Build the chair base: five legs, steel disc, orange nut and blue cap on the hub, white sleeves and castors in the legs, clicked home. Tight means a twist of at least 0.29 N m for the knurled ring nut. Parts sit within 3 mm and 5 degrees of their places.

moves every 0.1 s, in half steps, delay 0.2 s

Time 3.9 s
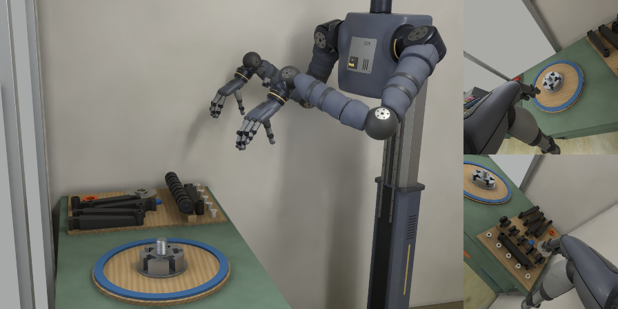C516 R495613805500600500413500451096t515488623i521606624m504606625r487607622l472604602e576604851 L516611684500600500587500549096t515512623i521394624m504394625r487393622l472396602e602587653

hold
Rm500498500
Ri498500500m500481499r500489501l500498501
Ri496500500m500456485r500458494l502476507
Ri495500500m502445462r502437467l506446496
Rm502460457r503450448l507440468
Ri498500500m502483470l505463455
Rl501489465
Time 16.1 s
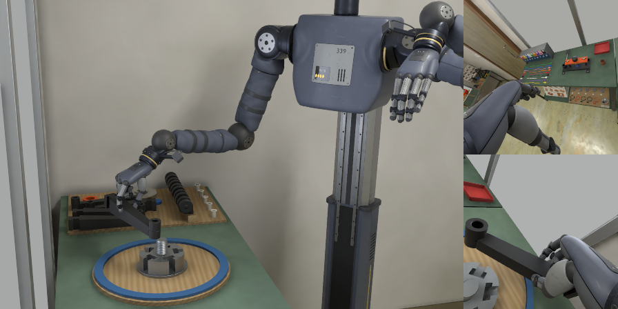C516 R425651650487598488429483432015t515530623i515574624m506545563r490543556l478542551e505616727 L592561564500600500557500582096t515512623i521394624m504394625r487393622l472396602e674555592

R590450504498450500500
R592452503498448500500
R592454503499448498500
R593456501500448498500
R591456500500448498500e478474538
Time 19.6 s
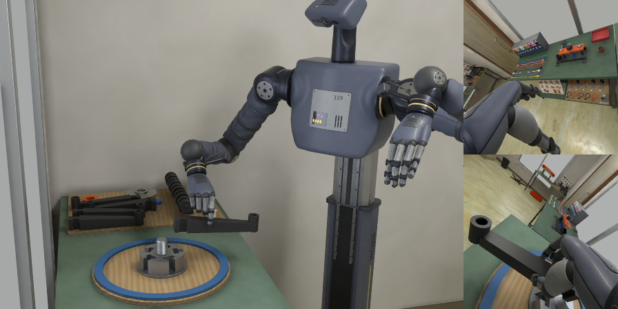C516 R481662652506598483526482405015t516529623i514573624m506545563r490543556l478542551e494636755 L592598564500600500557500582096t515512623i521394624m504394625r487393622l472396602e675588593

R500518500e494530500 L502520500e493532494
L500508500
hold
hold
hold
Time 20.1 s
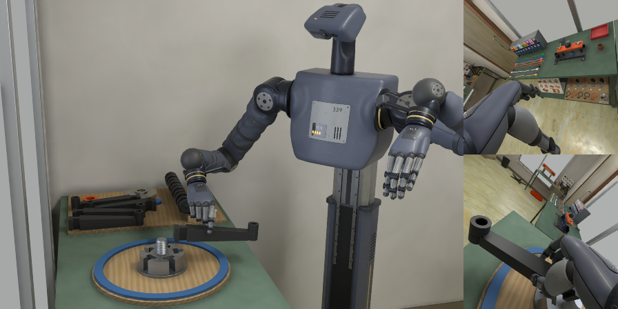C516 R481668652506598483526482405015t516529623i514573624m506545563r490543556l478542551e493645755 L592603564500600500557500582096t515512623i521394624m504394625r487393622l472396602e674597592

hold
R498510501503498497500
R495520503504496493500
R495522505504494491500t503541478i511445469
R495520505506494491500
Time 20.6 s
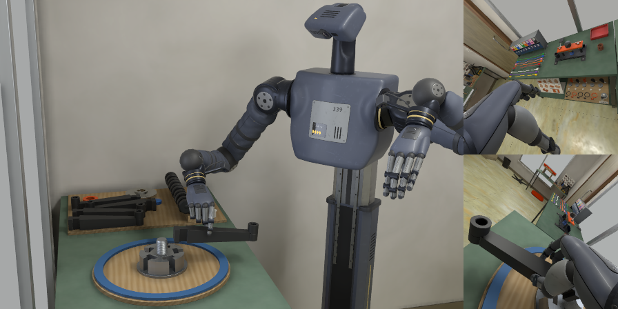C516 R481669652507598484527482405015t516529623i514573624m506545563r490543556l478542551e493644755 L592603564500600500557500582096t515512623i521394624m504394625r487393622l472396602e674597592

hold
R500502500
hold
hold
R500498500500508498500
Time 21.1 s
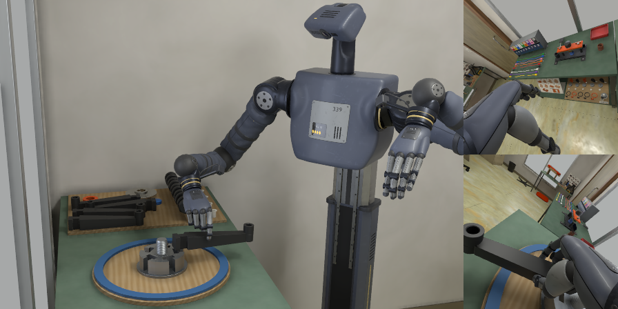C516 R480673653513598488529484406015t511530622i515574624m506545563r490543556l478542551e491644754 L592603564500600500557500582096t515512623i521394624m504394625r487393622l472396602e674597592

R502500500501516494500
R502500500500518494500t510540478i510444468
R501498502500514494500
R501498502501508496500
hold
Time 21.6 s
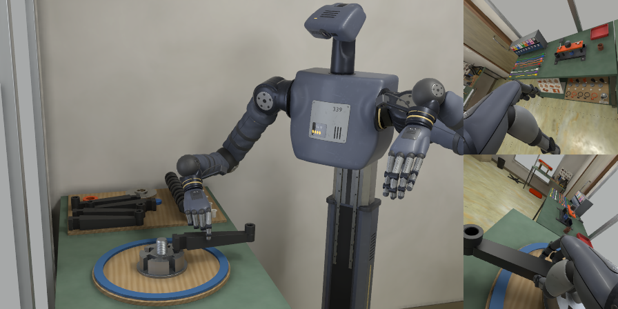C516 R480673653514598487520484403015t511530622i516574624m506545563r490543556l478542551e493645755 L592603564500600500557500582096t515512623i521394624m504394625r487393622l472396602e674597592

hold
R500506500499500504500
R502512499498500508500
R502518500t509541478
R502522500
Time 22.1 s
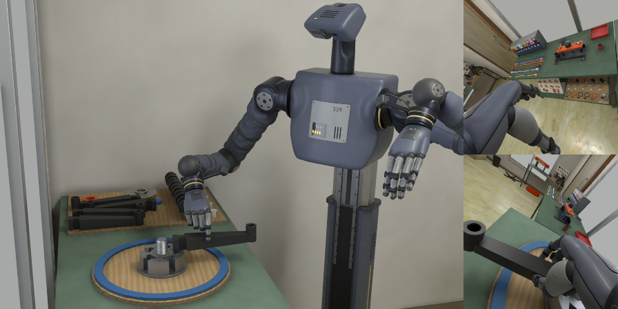C516 R480674653513598486516484403015t512530622i515574624m506545563r490543556l478542551e495645755 L592603564500600500557500582096t515512623i521394624m504394625r487393622l472396602e674597592

R500530500
R500538500
R500536500
R500528500
R500522502
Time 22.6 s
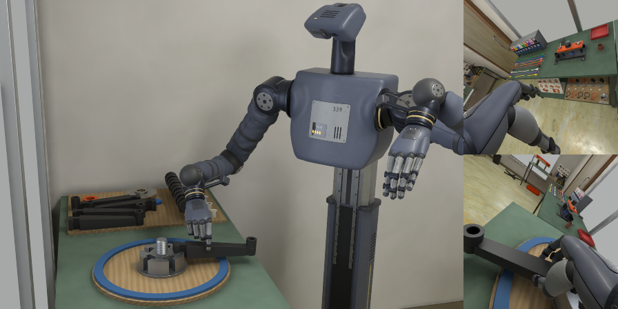C516 R481681653512598486517484403015t513530623i515574624m506545563r490543556l478542551e497647755 L592603564500600500557500582096t515512623i521394624m504394625r487393622l472396602e674597592

hold
Rt510540478i511444469
hold
R502500500t507532486i507455481
Rt502512497i502483497
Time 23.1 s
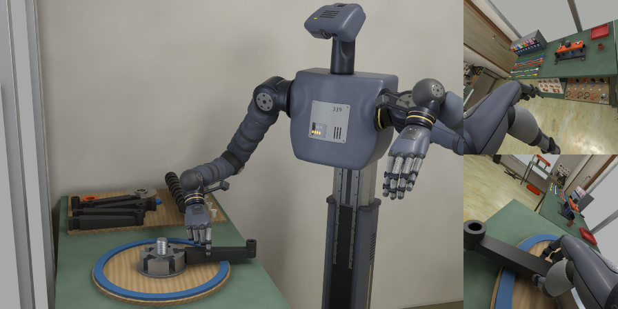C516 R481685653512598486517484403015t513530622i515574624m506545563r490543556l478542551e498647755 L592603564500600500557500582096t515512623i521394624m504394625r487393622l472396602e674597592

Rt499499500i500501500
Rt500499500i500503500
Rt500499499i500504500
Rt500497499i500504500
Rt502489501i500506501m500499505r500498504l500499504
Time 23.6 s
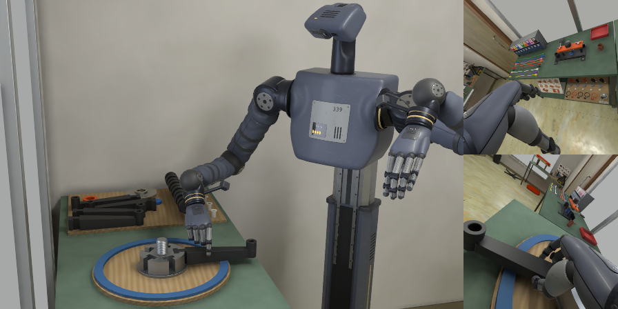C516 R481685653512598486517484403019t513527623i515576624m506545563r490543556l478542551e498647755 L592603564500600500557500582096t515512623i521394624m504394625r487393622l472396602e674597592

Ri500504501m500498507r500499503l500499503
R500496500i500500501m500498507r500498507l501498505
R498478501t501498501i500496500m500500506r500500504l500500503
R492460500501500502500i500495500m500500505r500500504l500500503e490496498
R468458498511502515500i500497500r500500502l500500503
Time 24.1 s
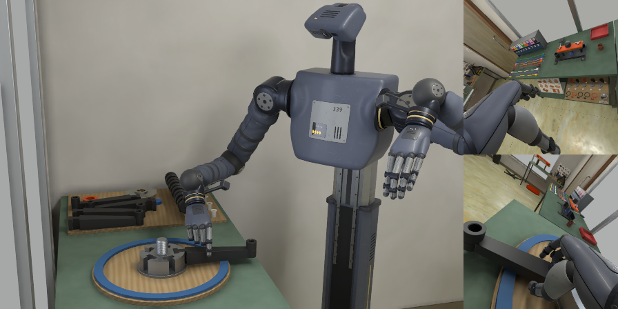C516 R481685653512598486517484403031t514516624i515581626m506543570r490541561l478540555e499647755 L592603564500600500557500582096t515512623i521394624m504394625r487393622l472396602e674597592

R441468495520502526500r500500502l500500502
R425478493527502532500
R421488494528500534500r500499501l501500501
R437498496522500528500r500499501
R459506498514500518500
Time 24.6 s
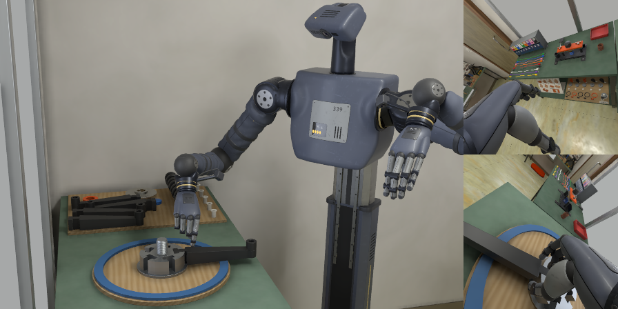C516 R467676652492600501517502401029t515516625i515577625m506543574r490541565l478540558e488644750 L592603564500600500557500582096t515512623i521394624m504394625r487393622l472396602e674597592

R482512499508498508500l500499501
R494516500
R500518500
R502518500
R501516502
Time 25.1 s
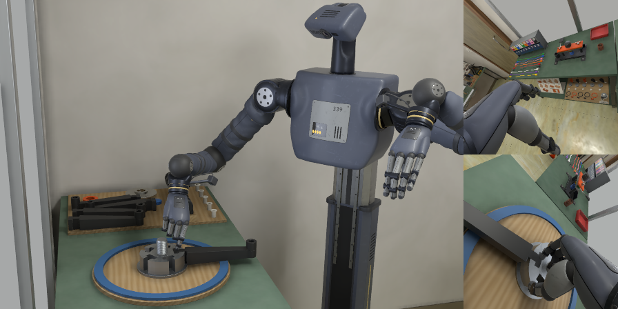C516 R458678652480598510517514402029t515516625i515577625m506543574r490540566l478539560e482642745 L592603564500600500557500582096t515512623i521394624m504394625r487393622l472396602e674597592

hold
hold
Ri501503501
R499510504
R499496504i501504501
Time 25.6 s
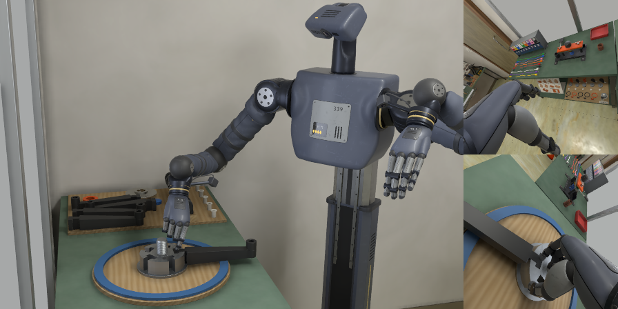C516 R459679652480598509517512402028t515516625i515575625m506543574r490540566l478539560e483642745 L592603564500600500557500582096t515512623i521394624m504394625r487393622l472396602e674597593

R500478502
R500456500
R500444500i500499500
R502448500e486494490
R502460500
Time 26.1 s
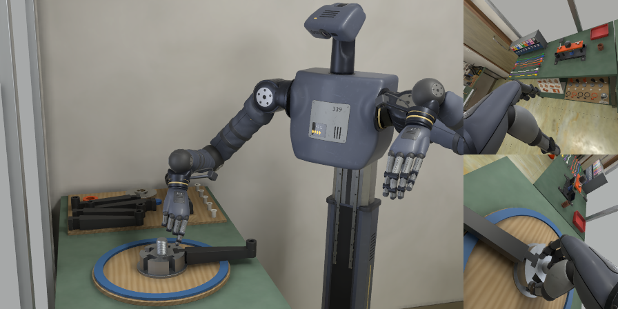C516 R458673652480598510517513402030t515516625i516579626m506543574r490540566l478539560e481641745 L592603564500600500557500582096t515512623i521394624m504394625r487393622l472396602e674597592

R500480500
R498492500
hold
hold
hold
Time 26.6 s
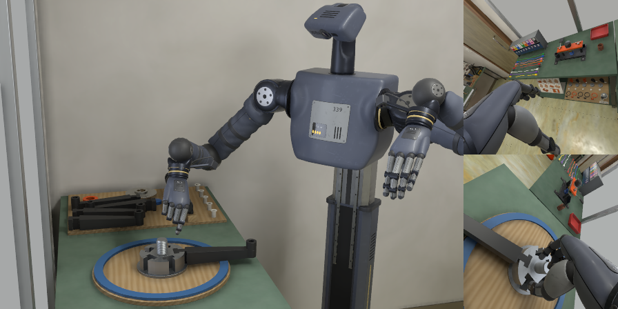C516 R459665652481598510517514402029t515516625i515578626m506543574r490540566l478539560e478639743 L592603564500600500557500582096t515512623i521394624m504394625r487393622l472396602e674597592

Rt500497500i500504500m500500504r500500501
Rt500488501i501513501m499502521r500498512l501499504
Rt500479500i504519500m498522542r498512541l501500525
Rt500476498i505522498m498555544r497546553l497524545
Ri504515497m499553527r497564539l493554540
Rt500491498m500539507r499553513l493560516
Rm500517500r501523500
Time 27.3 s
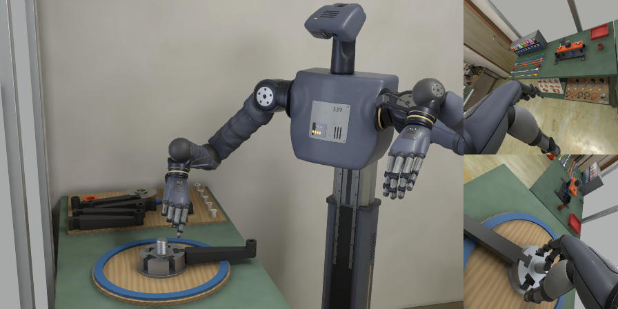C516 R459665652481598510517514402059t515501625i518594626m505554609r489543596l480536577e478639743 L592603564500600500557500582096t515512623i521394624m504394625r487393622l472396602e674597592

Rr501509499l499518493
Rm500503500
hold
R496498509500508500500t500514502i500494500m500492500r500491500l500496503
R483496525500520500500t500517502i500491500m500488500r500488500l500492504
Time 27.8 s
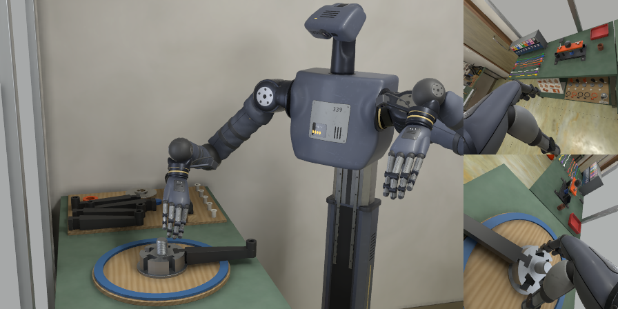C516 R459665652481598510517514402096t515488623i521602626m504606625r488605622l472602603e478639743 L592603564500600500557500582096t515512623i521394624m504394625r487393622l472396602e674597592

R470496544500534498500t500515501i501490500m500488500r500490499
R460496560499544498500t500510500i501491500m500488500r500490499l500495502
R456498567499550498500t500510500i500490500m500488500r500489500l501491503
R456500569501554496500t500512500i500490500m500488500r499488500l501487503
R454502569501554496500i500491500m500489500r499488500e532508529
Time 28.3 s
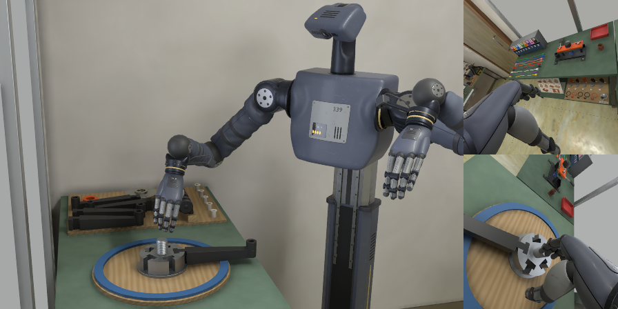C516 R453665661484598514494513401070t515506625i521590626m504592625r488593621l472596606e481638750 L592603564500600500557500582096t515512623i521394624m504394625r487393622l472396602e674597592

R454502569500552498500t500502500i500496500m500495500r500495500l500494500
R453502571500552498500t500502500i500495500m500496500r500495500l500496500
R453502571499552498500t500504499i500496499l500496500
R453504571499554498500t501520496i500488498m500494499
R453504571499554498500t500500499i500499500m500499500
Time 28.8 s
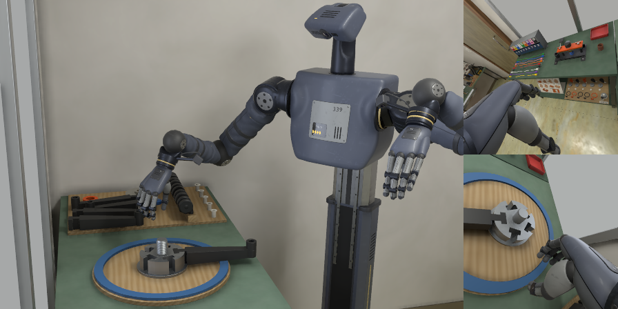C516 R440665680496598518447514416047t515516625i521578626m504578626r487579621l473581609e489640758 L592603564500600500557500582096t515512623i521394624m504394625r487393622l472396602e674597592

R453504571498552500500t500495501
R455504571500552500500
R455504571500552498500i500502500
R453504571498552500500
R454504569498552500500
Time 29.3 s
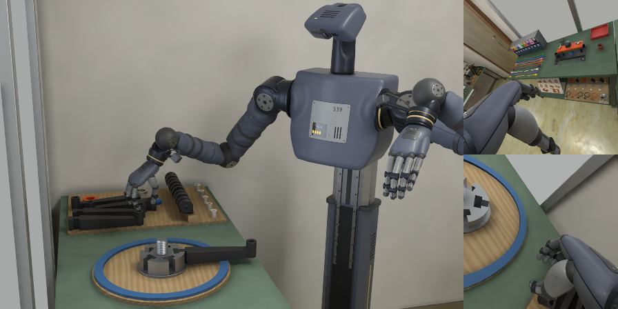C516 R427666699507599515413513452041t515519624i521575626m504575625r487576621l473579609e494642760 L592603564500600500557500582096t515512623i521394624m504394625r487393622l472396602e674597592

R455506571498552500500
R455506571498554501500
R455506571498554501500
R455506571498552500500
R455506571498552500500
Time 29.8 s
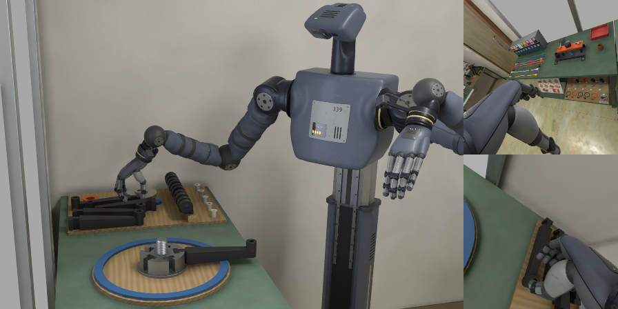C516 R415668718514599507401514499042t515518625i521575625m504575625r487576621l473579609e495644758 L592603564500600500557500582096t515512623i521394624m504394625r487393622l472396602e674597592

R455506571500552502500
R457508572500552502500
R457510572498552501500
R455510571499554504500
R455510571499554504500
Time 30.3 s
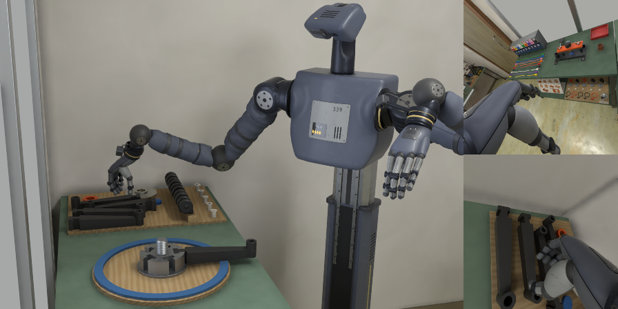C516 R402670737515599497413515547042t515518625i521575625m504575625r487576621l473579609e489643753 L592603564500600500557500582096t515512623i521394624m504394625r487393622l472396602e674597592

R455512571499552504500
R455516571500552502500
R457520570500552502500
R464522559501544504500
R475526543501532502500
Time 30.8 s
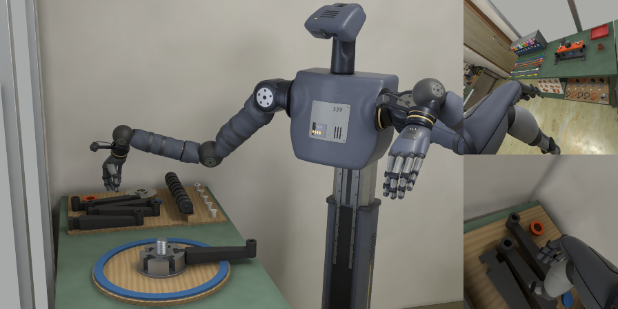C516 R391673754510599489442515580042t515518625i521575625m504575625r487576621l473579609e478637748 L592603564500600500557500582096t515512623i521394624m504394625r487393622l472396602e674597592

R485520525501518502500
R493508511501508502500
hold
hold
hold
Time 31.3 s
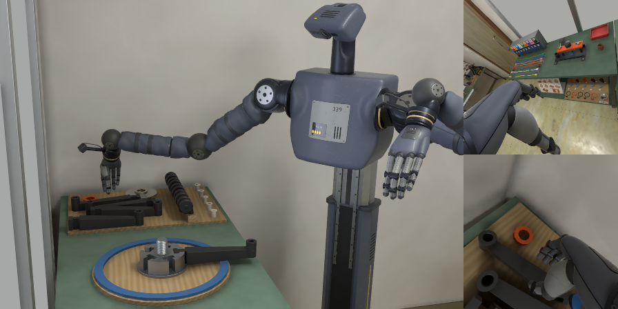C516 R383678766504599486469514594042t515518625i521575625m504575625r487576621l473579609e470630745 L592603564500600500557500582096t515512623i521394624m504394625r487393622l472396602e674597592

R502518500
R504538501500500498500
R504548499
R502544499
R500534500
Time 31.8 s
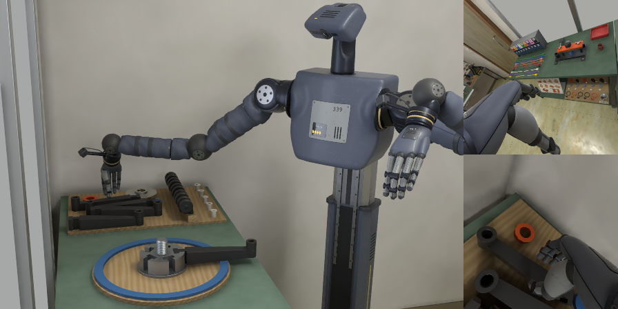C516 R384684766505599487469514594042t515518625i521575625m504575625r487576621l473579609e470631744 L592603564500600500557500582096t515512623i521394624m504394625r487393622l472396602e674597592

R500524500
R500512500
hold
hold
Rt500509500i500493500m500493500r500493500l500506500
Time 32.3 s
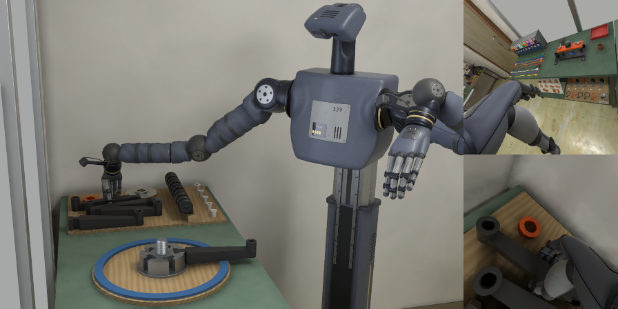C516 R384691766505599487469514594042t515518625i521575625m504575625r487576621l473579609e470631743 L592603564500600500557500582096t515512623i521394624m504394625r487393622l472396602e674597592

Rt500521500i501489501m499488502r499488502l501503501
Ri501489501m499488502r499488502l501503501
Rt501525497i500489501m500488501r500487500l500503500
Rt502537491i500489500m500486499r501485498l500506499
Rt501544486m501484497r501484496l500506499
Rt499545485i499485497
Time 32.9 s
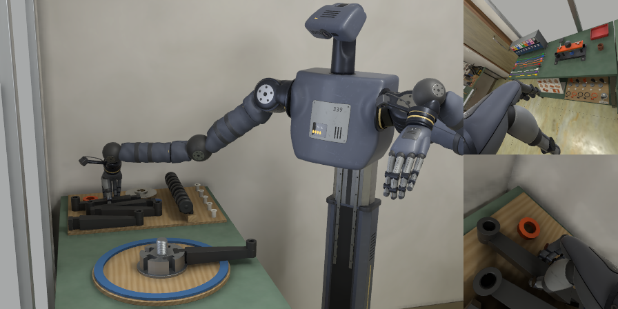C516 R384690766504599487469514594030t515524627i522569628m503568629r486567624l472584610e470631743 L592603564500600500557500582096t515512623i521394624m504394625r487393622l472396602e674597592

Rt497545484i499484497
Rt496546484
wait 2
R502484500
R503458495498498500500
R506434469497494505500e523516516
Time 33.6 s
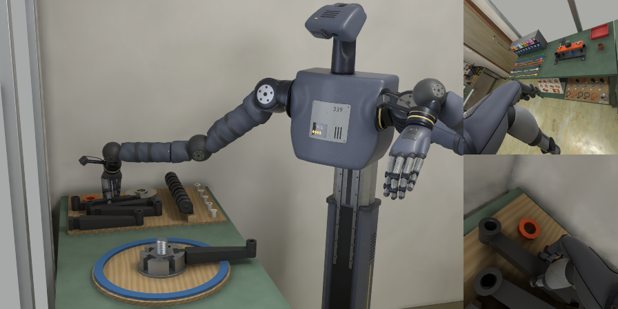C516 R383690766504599487469513594029t514524628i522568629m503568631r485566625l471590609e470631743 L592603564500600500557500582096t515512623i521394624m504394625r487393622l472396602e674597592

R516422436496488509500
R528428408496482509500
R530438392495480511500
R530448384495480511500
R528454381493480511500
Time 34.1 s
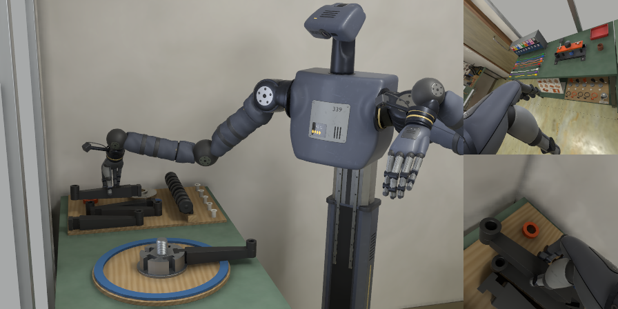C516 R386676757501599485463514592029t514525628i522569629m503568631r485567626l471590609e477637745 L592603565500600500557500582096t515512623i521394624m504394625r487393622l472396602e674597592

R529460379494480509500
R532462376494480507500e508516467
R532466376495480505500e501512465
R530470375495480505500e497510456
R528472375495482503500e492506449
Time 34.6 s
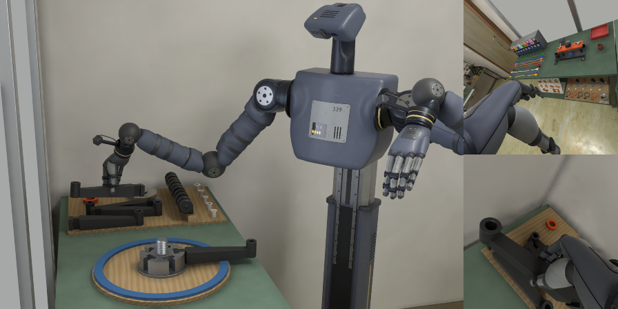C516 R395662722494598480443513581029t514525628i522569629m503568631r485567626l471590609e482645737 L592603564500600500557500582096t515512623i521394624m504394625r487393622l472396602e674597592

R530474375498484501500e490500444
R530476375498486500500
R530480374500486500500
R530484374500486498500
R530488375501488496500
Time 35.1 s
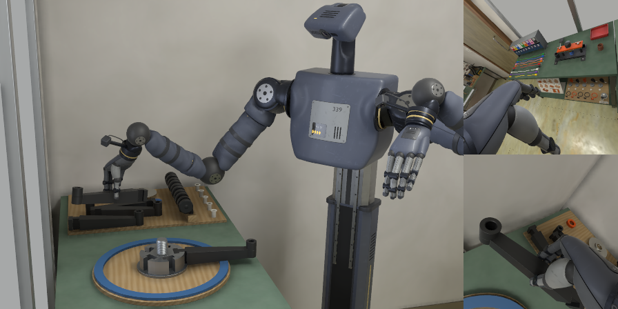C516 R404655688496597477431514571029t514525628i522569629m503568631r485567626l471590609e480646723 L592603564500600500557500582096t515512623i521394624m504394625r487393622l472396602e674597592

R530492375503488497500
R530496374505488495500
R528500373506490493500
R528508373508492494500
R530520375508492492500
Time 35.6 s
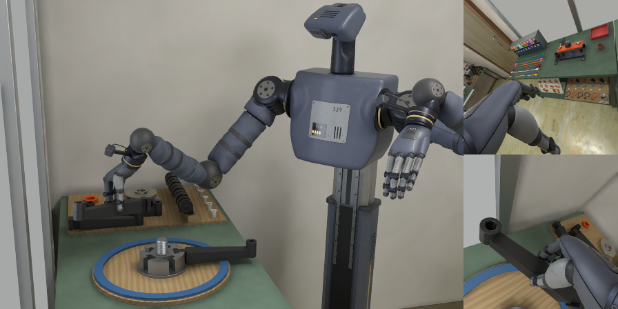C516 R413653654501598480423514563029t514525628i522569629m503568631r485567626l471590609e479642700 L592603564500600500557500582096t515512623i521394624m504394625r487393622l472396602e674597592

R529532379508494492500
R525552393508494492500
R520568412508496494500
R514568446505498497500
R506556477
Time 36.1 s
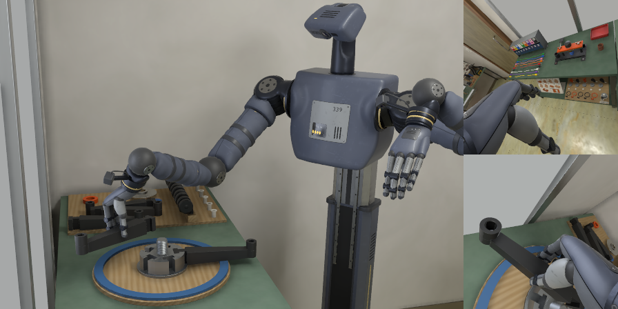C516 R422661621510599489420514559029t514525628i522569629m503568631r485567626l471590609e483631675 L592603564500600500557500582096t515512623i521394624m504394625r487393622l472396602e674597592

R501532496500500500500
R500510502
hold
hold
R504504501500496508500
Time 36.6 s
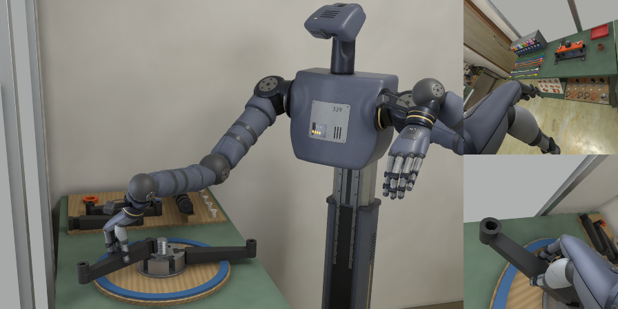C516 R424673613511599492420514558029t514525628i522569629m503568631r485567626l471590609e485628669 L592603564500600500557500582096t515512623i521394624m504394625r487393622l472396602e674597592

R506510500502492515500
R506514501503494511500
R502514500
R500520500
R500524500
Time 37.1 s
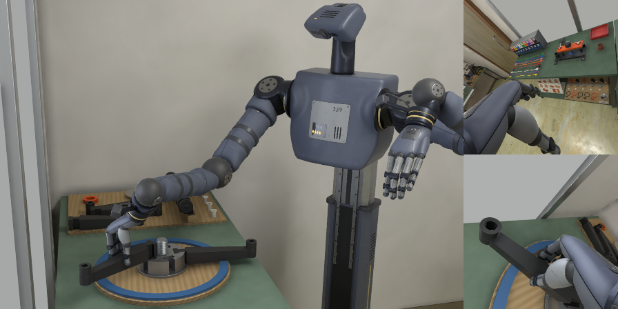C516 R424675614505600493417508556029t514525628i522569629m503568631r485567626l471590609e487631671 L592603564500600500557500582096t515512623i521394624m504394625r487393622l472396602e674597592

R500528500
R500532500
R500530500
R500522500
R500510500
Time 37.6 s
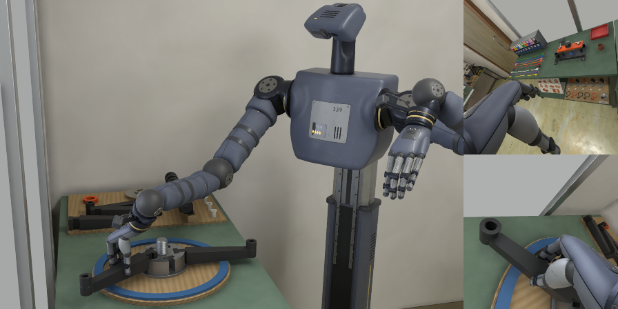C516 R424683614504600494417507555029t514525628i522569629m503568631r485567626l471590609e488632671 L592603564500600500557500582096t515512623i521394624m504394625r487393622l472396602e674597592

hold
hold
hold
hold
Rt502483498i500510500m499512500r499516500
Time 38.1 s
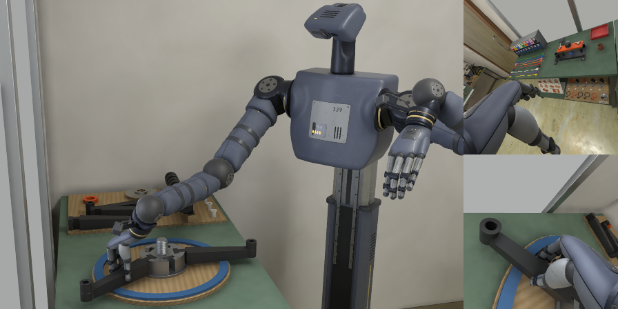C516 R424686614504600494417507556029t514525628i522569629m503568631r485567626l471590609e488632671 L592603564500600500557500582096t515512623i521394624m504394625r487393622l472396602e674597592

Rt505474496i500515499m500515499r500516500
Rt509481496i498511499m502511497r505511497
R501502502t504491496i499511498m502511496r503509496
Rt497500498i499505498m501502496r501503497
Rt495504500i500501498m500500497r499501499
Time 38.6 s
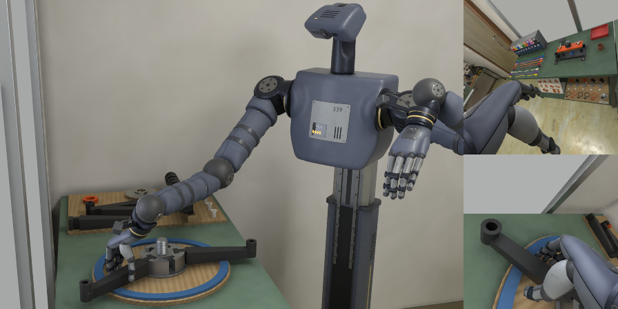C516 R424686613504600493417507555061t520506624i521581628m503581629r487580624l472590609e488632671 L592603564500600500557500582096t515512623i521394624m504394625r487393622l472396602e674597592

Rt496504501i500497498
Rt498505501i500497499m500499499
hold
hold
hold
